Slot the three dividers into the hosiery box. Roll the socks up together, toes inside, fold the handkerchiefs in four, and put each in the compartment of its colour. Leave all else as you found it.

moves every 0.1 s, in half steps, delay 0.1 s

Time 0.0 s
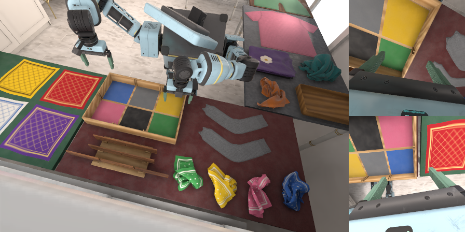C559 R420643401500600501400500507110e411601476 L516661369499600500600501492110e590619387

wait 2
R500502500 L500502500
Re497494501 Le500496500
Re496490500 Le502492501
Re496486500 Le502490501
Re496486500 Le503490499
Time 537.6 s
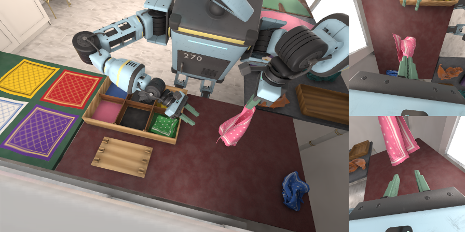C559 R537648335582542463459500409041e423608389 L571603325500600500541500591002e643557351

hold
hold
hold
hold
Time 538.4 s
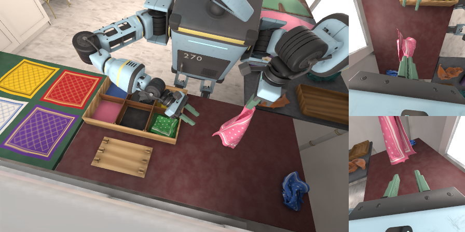C559 R537648335582542463459500409041e423608389 L571603325500600500541500591002e643557351

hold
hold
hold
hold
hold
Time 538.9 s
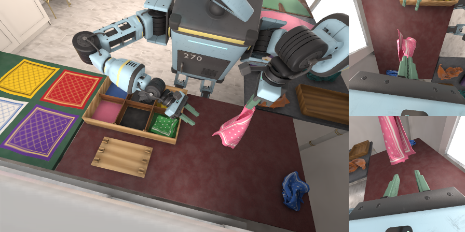C559 R537648335582542463459500409041e423608389 L571603325500600500541500591002e643557351

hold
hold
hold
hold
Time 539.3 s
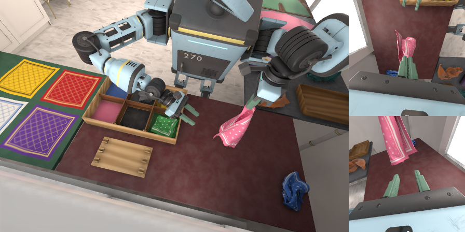C559 R537648335582542463459500409041e423608389 L571603325500600500541500591002e643557351

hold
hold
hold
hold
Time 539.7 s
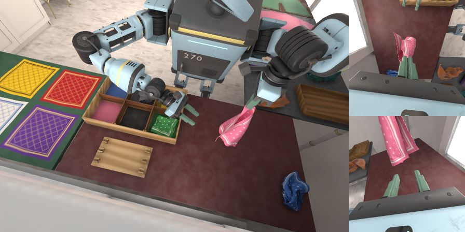C559 R537648335582542463459500409041e423608389 L571603325500600500541500591002e643557351

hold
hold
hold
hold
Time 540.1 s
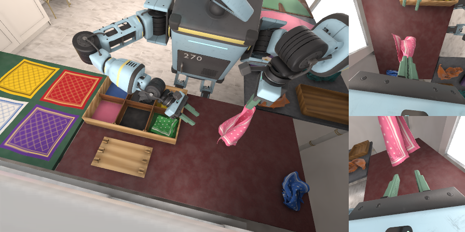C559 R537648335582542463459500409041e423608389 L571603325500600500541500591002e643557351

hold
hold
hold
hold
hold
